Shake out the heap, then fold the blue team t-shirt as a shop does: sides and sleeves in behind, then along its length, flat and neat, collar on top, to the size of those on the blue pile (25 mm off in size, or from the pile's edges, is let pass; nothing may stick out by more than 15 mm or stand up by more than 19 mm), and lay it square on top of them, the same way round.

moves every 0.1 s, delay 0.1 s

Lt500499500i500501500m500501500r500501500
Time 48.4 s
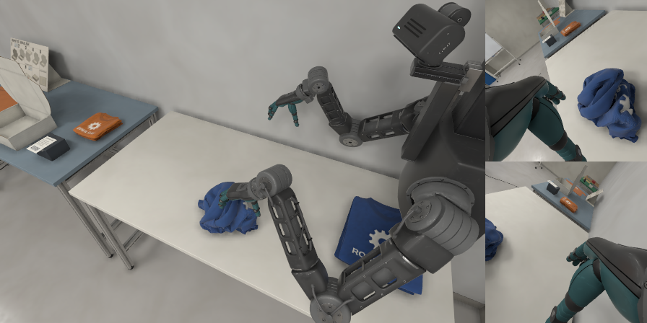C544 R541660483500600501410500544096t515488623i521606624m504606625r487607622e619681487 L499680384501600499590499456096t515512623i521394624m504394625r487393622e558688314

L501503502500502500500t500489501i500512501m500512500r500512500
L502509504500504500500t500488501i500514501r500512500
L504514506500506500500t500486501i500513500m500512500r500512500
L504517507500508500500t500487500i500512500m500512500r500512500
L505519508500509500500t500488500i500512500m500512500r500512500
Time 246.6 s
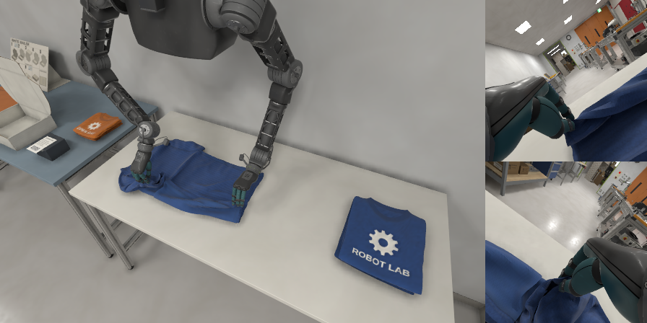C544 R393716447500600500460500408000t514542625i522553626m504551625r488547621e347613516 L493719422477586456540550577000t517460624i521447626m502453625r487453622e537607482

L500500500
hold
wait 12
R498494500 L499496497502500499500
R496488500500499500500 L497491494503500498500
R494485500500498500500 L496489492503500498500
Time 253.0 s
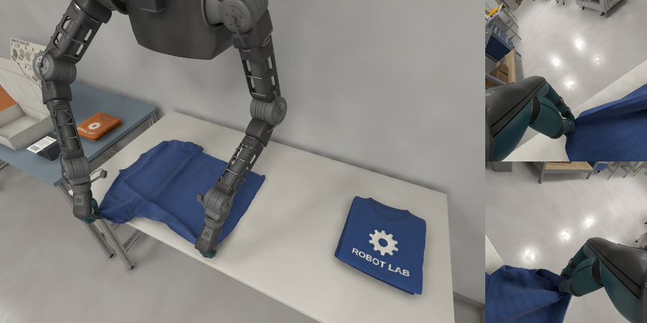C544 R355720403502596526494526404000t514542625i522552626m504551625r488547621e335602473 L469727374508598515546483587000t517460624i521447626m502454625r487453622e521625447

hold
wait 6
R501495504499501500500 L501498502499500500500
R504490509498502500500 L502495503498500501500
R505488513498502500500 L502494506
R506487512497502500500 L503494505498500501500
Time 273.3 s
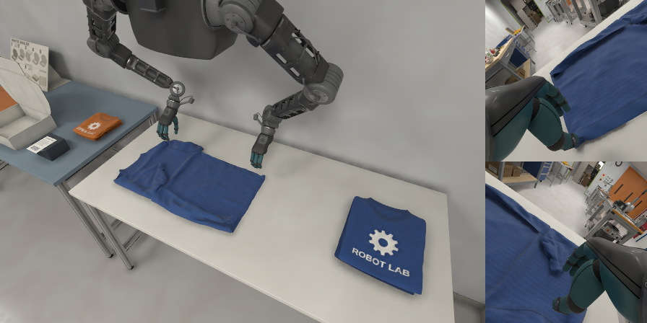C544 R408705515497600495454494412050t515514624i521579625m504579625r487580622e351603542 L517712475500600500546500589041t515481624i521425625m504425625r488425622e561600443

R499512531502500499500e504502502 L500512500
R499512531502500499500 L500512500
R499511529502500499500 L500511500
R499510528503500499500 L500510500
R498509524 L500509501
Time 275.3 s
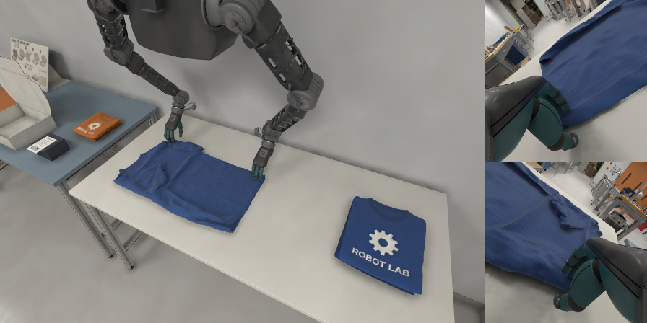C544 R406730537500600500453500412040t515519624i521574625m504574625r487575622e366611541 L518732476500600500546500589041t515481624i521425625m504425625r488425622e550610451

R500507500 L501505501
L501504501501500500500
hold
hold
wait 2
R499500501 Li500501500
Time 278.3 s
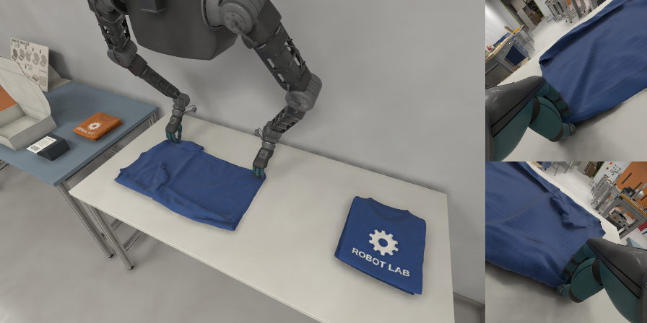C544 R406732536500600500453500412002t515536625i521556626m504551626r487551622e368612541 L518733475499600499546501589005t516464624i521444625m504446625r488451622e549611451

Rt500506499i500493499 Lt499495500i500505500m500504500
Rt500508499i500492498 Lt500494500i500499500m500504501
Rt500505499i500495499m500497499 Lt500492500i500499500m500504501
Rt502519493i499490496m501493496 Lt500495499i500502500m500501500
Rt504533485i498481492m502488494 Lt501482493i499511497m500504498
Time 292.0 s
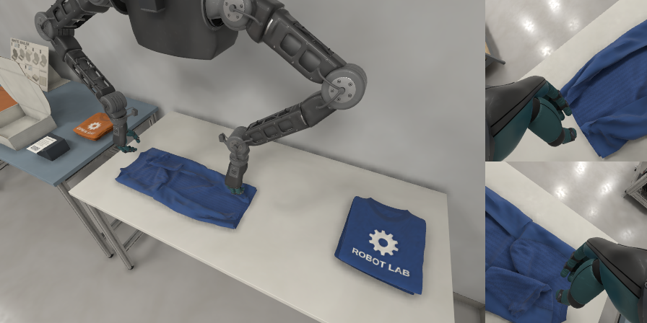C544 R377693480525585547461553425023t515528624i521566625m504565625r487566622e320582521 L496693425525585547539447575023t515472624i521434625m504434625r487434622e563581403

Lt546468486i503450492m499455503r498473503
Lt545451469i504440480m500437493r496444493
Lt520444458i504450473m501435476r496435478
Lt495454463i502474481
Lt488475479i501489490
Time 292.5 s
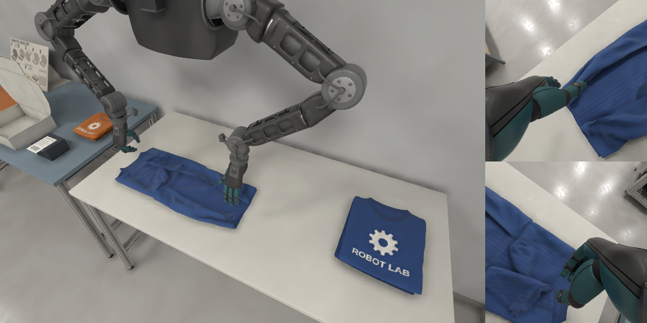C544 R377693480525585547461553425023t515528624i521566625m504565625r487566622e320582521 L496693425525585547539447575034t568407581i526361602m504355610r483364606e563581403

Lt489490493i501495495m500492492r499492492
Lt494497499r499495495
Rt504502500i500504501m500501501 Lr500497496
Rt528515497i501524501m500514504r500505501
Rt546533485i504551492m499538504r498527503
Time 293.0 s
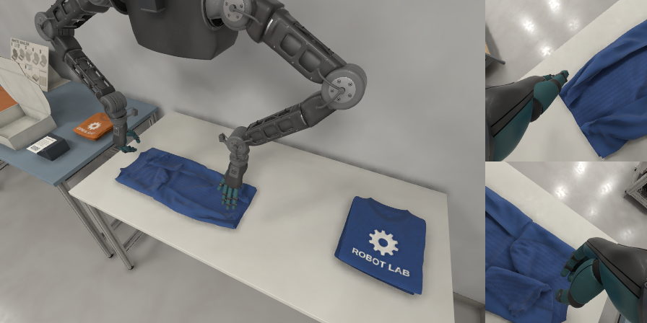C544 R377693480525585547461553425024t518529624i521569626m504567626r487566622e320582521 L496693425525585547539447575030t556396574i527356597m504347603r482356598e563581403

Rt544549469i505562478m500566490r496556493
Rt519555458i504545477m500565478r496565478
Rt494545463i502523483
Rt491524479i501509492
Rt495509491i500507493m501509491r500508492
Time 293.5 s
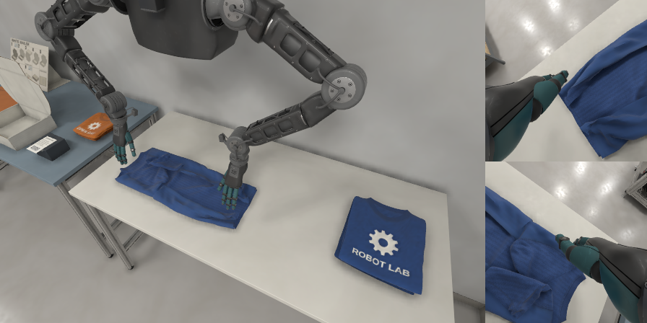C544 R377693480525585547461553425028t561600575i526639602m504647609r483640603e320582521 L496693425525585547539447575030t556396574i527356597m504347603r483355597e563581403

Rt495504497r500505494
R500502500t495503500i500502497 L500502500
R500509500e499508498 L500509500e500508499
R500517500e499517498 L500517500e500517499
R500523500t499500501e499523499 L500523500e500523500
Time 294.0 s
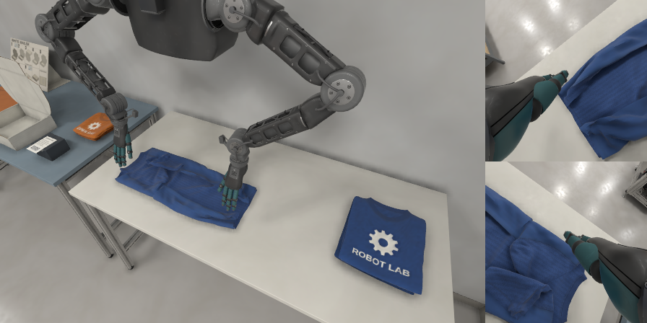C544 R377697480525585547461553425029t556604574i526643597m505653602r483645597e320586520 L496697425525585547539447575030t556396574i527356597m504347603r483355597e563584403

R500525501e500524499 L500525500e499524500
R500525500e501523499 L500525500e499524500
R500520500t501499500e500520501 L500520500e500520500
R500511500e499514502 L500511500e502513500
Rt499500500
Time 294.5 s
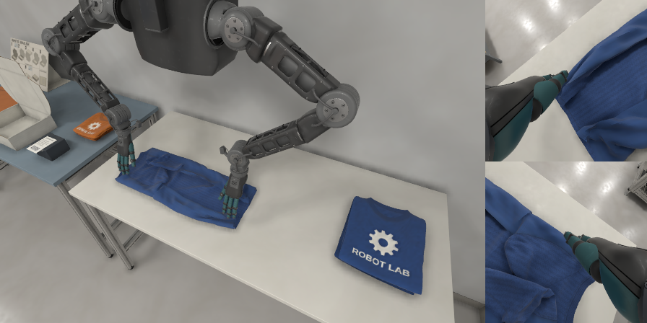C544 R377708480525585547461553425029t556604574i527643597m505653602r483645597e320595520 L496708425525585547539447575030t556396574i527356597m504347603r483355597e562594403

Rt499500500
R500500500
L500501500
hold
R501501502499499500500 L500501500499501501500
R504502506496496501500 L499502502497504503500
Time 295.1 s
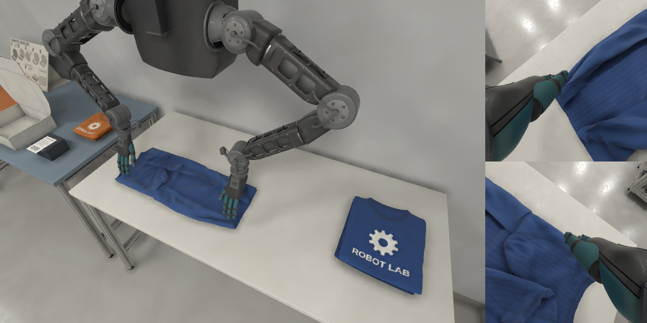C544 R377708480524585546461552424030t555604574i527643597m505653602r483645597e319597521 L496708425524585546540448575030t556396574i527356597m504347603r483355597e563595403

R506502509494493501500 L499503504496506504500
R506502511493491501500 L499503504495507504500
R505503510493491501500 L498503503495507505500
R506504511493490501500 L498504503495508506500
R507504511492490501500 L498505502494508506500
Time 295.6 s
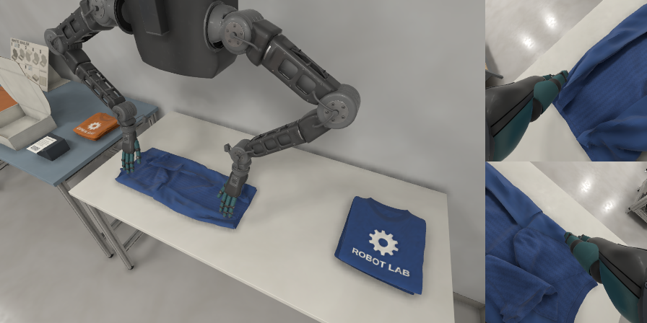C544 R379710484517590540471543414030t555604574i527643597m505653602r483645597e320596524 L495710426522590537552457574030t556396574i527356597m504347603r483355597e564596405

R506504511491489501500 L498505502493508506500
R505505511491489501500 L497505502493509506500
R506506511490488501500 L497506502494510506500
R507506510490488502500 L496506501493510507500
R506507510490488502500 L496507501493510507500
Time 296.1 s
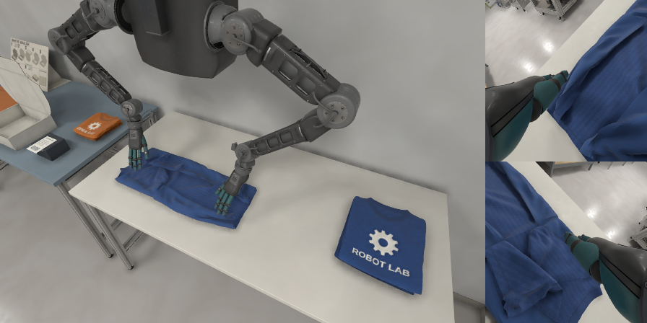C544 R382713490507596525492526404030t555604574i527643597m505653602r483645597e322596528 L493713426516596521570474567030t556396574i527356597m504347603r483355597e564597407

R506507509490487501500 L495508500492510507500
R506508508489486501500 L494508498492510508500
R506508507489486502500 L493509499492511508500
R506509507489487502500e504507500 L494509498492511507500
R505509505489487500500 L492509497493511508500
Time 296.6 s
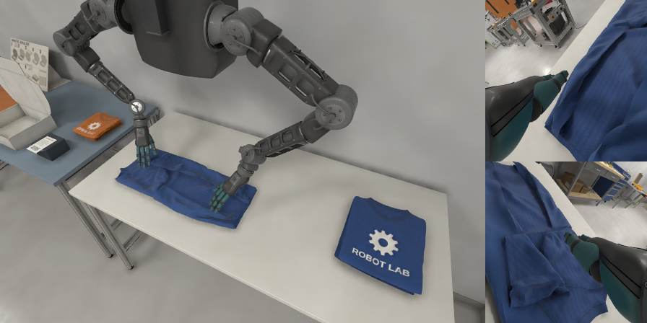C544 R385717494500600507516507402030t555604574i527643597m505653602r483645597e325598531 L490718425506600504584493554030t556396574i527356597m504347603r483355597e564600410

R505509503490486497500 L491509496496511509500
R506509504492486496500 L492510497497511509500
R506509503492486495500 L491510497497511509500
R507509501492486495500 L490510497498510509500e493509498
R506510500492486495500 L490510495498510509500
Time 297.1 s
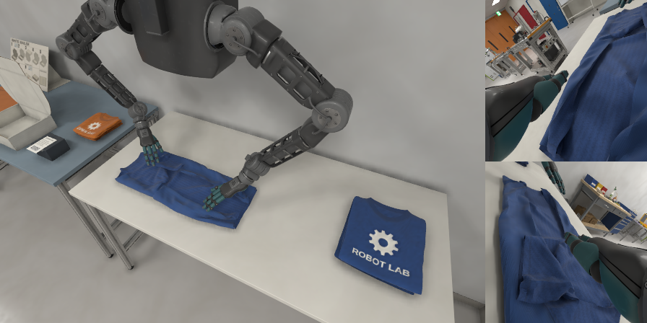C544 R389722495507599492541490409030t555604574i527643597m505653602r483645597e326602529 L485723424490599499593510536030t556396574i527356597m504347602r483355597e562605411

R507510499492487495500 L489510495498510509500
R507510500493487495500 L489511497498510509500
R507510500493487496500 L489510497498510508500
R507510497493488496500 L489510497498510508500
R508509497493489496500 L488510497498509507500
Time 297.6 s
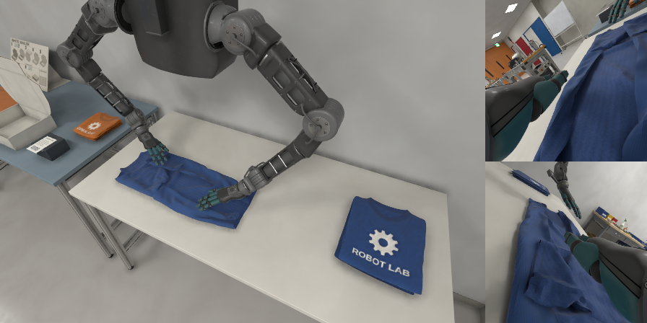C544 R393727494519596482559474424030t555604574i527643597m505653602r483645597e327608522 L479728421474597498595526517030t556396574i527356597m504347603r483355597e555610408

R507509497494489496500 L489509497499508507500
R507509498495490496500 L489509497499508507500
R507508496495491497500 L490508497498507506500
R507507497495491497500 L490508497498507505500
R506507498495491497500 L491508498499506505500
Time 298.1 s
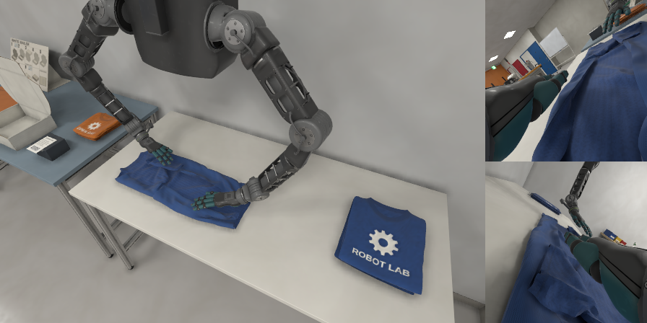C544 R396731493528593477569464437030t555604574i527643597m505653602r483645597e330614516 L473733420464593499593536505030t556396574i527356597m504347603r483355597e548615405

R504507497496494498500 L493507498499505504500
R503508499 L497508499
R502510500 L500510500
R501511500 L499511501
R500513500 L500513501
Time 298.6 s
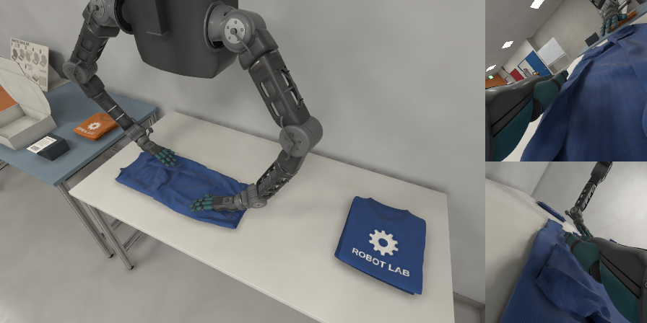C544 R398736492532591475572459444030t555604574i527643597m505653602r483645597e334620511 L471738419459591500591541498030t556396574i527356597m504347603r483355597e541620404

R500514501 L500514500
R500514500 L501514500
R500514500 L500514500
R500512500 L500512501
R500510501 L500511501
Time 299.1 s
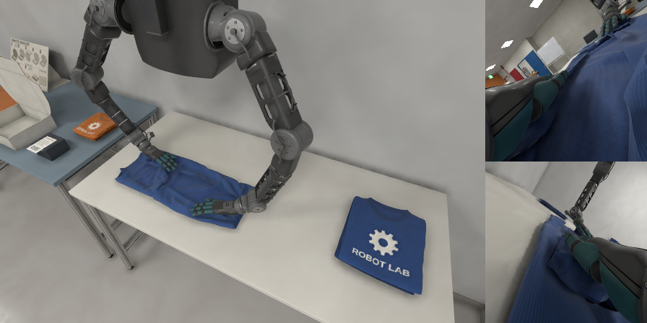C544 R398743492532591475572459444030t555604574i527643597m505653602r483645597e340625509 L471745419459591500591541499030t556396574i527356597m504347602r483355597e535626406

R500507500 L500507500
hold
L500501499
hold
L500500500
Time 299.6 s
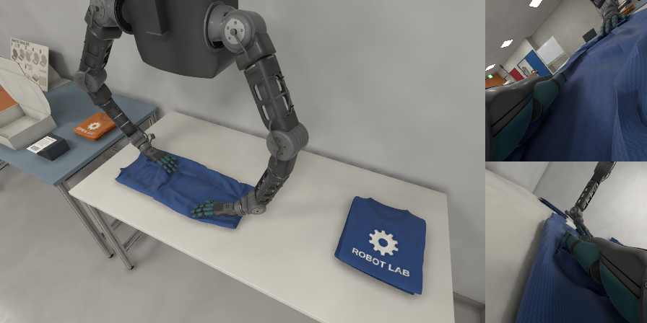C544 R398745492532591475572459444030t555604574i527643597m505653602r483645597e342626509 L470747419459591500591541498030t556396574i527356597m504347602r483355597e533627407

hold
hold
R500502500 L500501500
R500503500 L500502500
R500503500 L500503500
R500503500 L500503500
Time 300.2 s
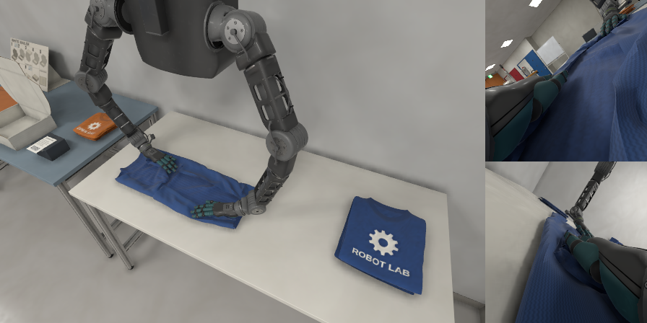C544 R398746492532591475572459444030t555604574i527643597m505653602r483645597e342627509 L471747419460591500591540498030t556396574i527356597m504347602r483355597e533627408

R500504500 L500502500
L500502500
R501501500
hold
hold
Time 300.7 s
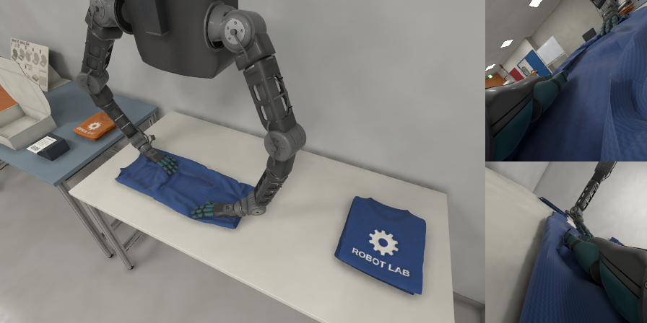C544 R398747492532591475572459444030t555604574i527643597m505653602r483645597e344628508 L471748419459591500591541498030t556396574i527356597m504347602r483355597e532628408

hold
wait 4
R500496501 L499496499
R500491502 L498491497
R500488503 L498488496
R500487502 L498487496
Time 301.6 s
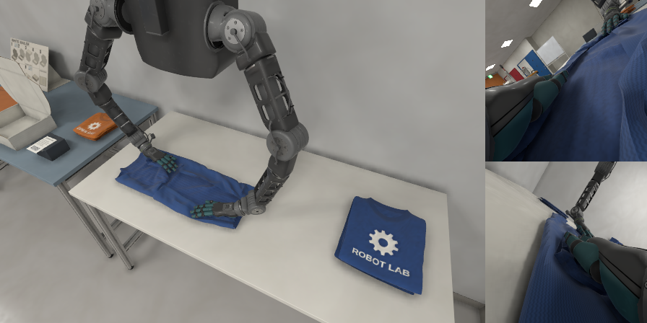C544 R398744493532591475572459444030t555604574i527643597m505653602r483645597e341626509 L470745418460591500591540498030t556396574i527356597m504347602r483355597e534626406

R500485501 L499486498
R500485500 L500485500
R500485498 L501485503
R500485496 L503485506
R499486493 L507485510500502501500
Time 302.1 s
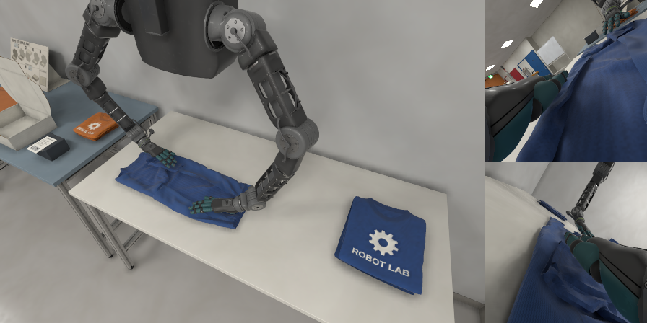C544 R398736492532591475572459444030t555604574i527643597m505653602r483645597e334619511 L470738419460592500592540499030t556396574i527356597m504347602r483355597e541620403

R499487490500501499500 L510486514500503501500
R499489485500503499500 L514488520501505500500
R498490482500503500500 L516489524501506500500
R498492480500503500500 L518490527500507500500
R498494477500503500500 L519492529500507500500
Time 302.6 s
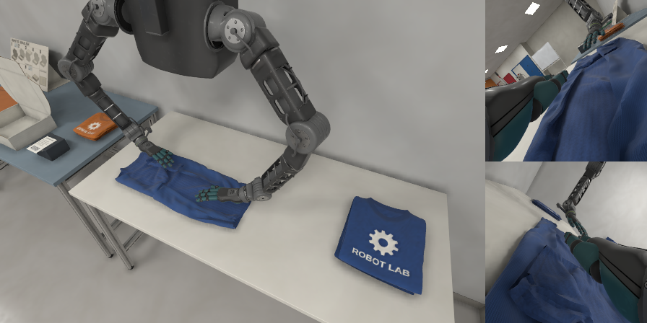C544 R398730484531591474570459441030t555604574i527643597m505653602r483645597e330615511 L478731430459591504591541490030t556396574i527356597m504347602r483355597e547615403

R499497477500503500500 L520496529500506500500
R499499478500503500500 L518498528500506500500
R498501479500502500500 L517500526500506500500
R498502479500502500500 L515502523500505500500
R499504481500503500500e504505497 L514504521500505500500
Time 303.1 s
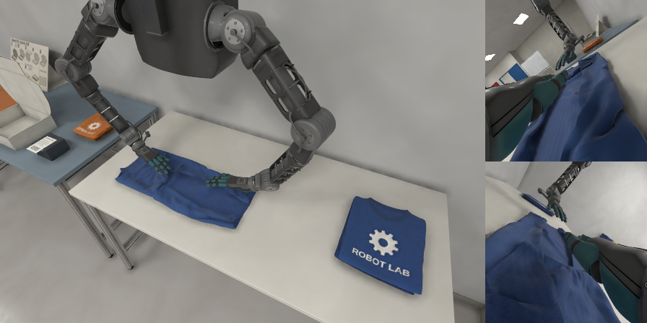C544 R397730472530591472567459438030t555604574i527643597m505653602r483645597e329616507 L487730444460591509589541481030t556396574i527356597m504347602r483355597e550614405

R500505484e505505498 L513505520500505500500
R499505486500502500500e504505496 L511505517500504500500
R499505485 L509506515500504500500
R500505487500502500500 L508506513500504500500
R500504490500502500500 L508505511500503500500
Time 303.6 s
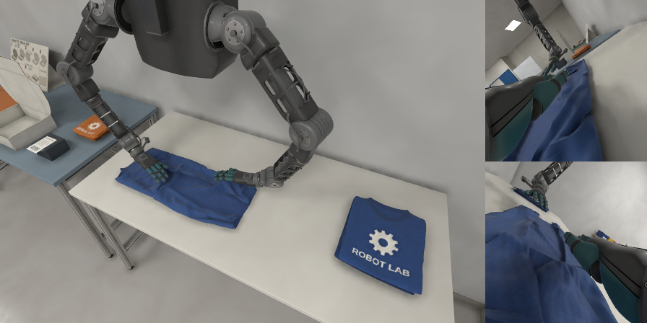C544 R397733464529591471564459435030t555604574i527643597m505653602r483645597e332618505 L493733454461591512587541473030t556396574i527356597m504347602r483355597e549617408

R500502494
L501501503
R499500499
L500500500
hold
R500504500 L499504499500502500500
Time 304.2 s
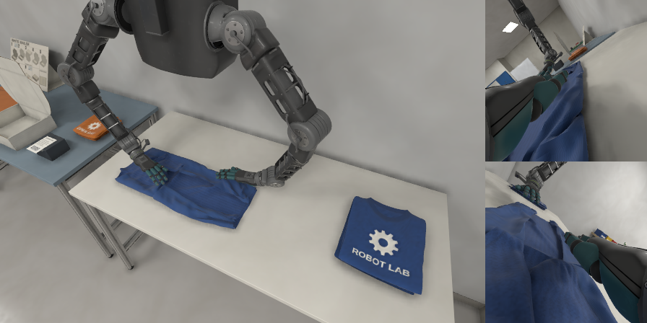C544 R397733463529591471564459435030t555604574i527643597m505653602r483645597e332619504 L494733455461591512587541472030t556396574i527356597m504347602r483355597e548618409

R500508499499500500500 L498508500501503500500
R500510499499499499500 L498511499501504500500
R500512499 L499512499500505500500
R500514498 L498514499500505501500
R500515498499499500500 L497515500500505501500e480513498
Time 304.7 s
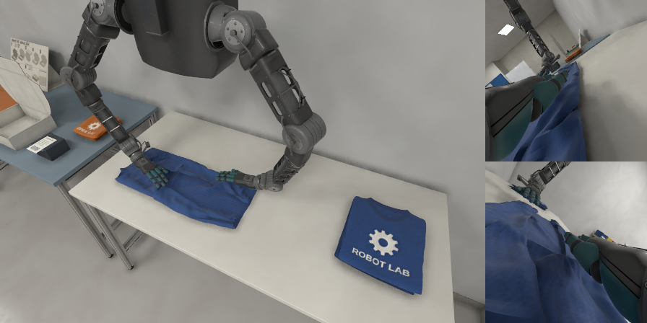C544 R396738462530591470564458435030t555604574i527643597m505653602r483645597e336623501 L493738455461591515585542467030t556396574i527356597m504347602r483355597e542622409

R499514498 L497515500501506501500e477513497
R499514498500499499500 L497514499500506501500e479512500
R500514498500499499500 L498514500500505500500
R501513498 L499514500500505500500
R500511498499499500500 L498512500501505500500
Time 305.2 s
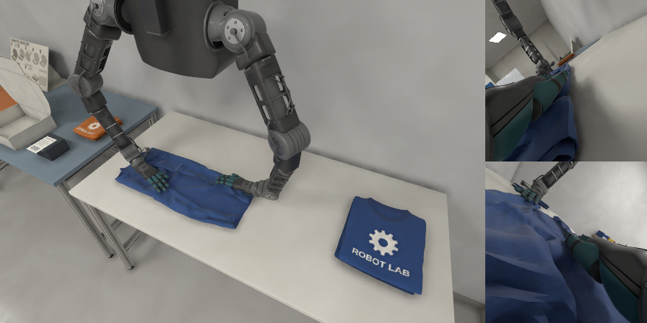C544 R396746461532590470564456437030t555604574i527643597m505653602r483645597e343629497 L492746455461590520580543459030t556396574i527356597m504347602r483355597e532629409

R499509499 L498509500501504500500
R500505500 L499506500
R500502500
hold
hold
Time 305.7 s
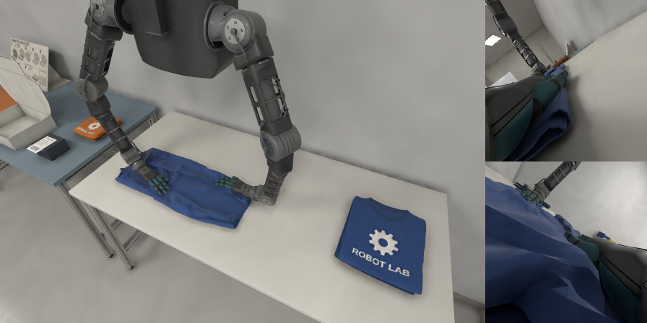C544 R396749460532590469565456438030t555604574i527643597m505653602r483645597e346630496 L491749455462590522578544456030t556396574i527356597m504347602r483355597e529631411

hold
hold
R500493500 L500493500
R500487500 L499486500t500499500
R500484500 L499484499
R500484500 L498484499
